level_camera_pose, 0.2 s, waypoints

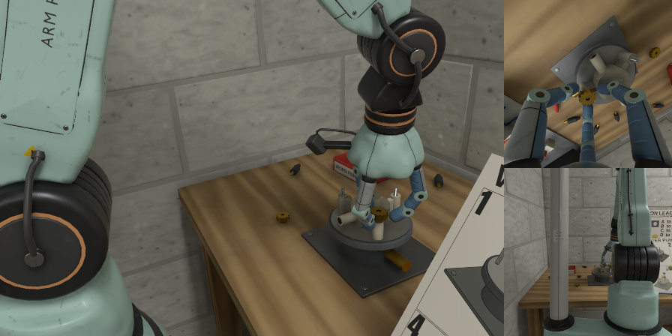R 157 316 491, 1 98 19, 68 -14 72, 32, tips 0 -24 147, 21 12 147, -21 12 146. Base. Camera 421, -4 42 91, 100 9 0
R539579373501598519568486572032t500500500i500500500m500500500 B500500500

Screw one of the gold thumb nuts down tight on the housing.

R539579372501598519569486571025t500506500i495497500m504498500
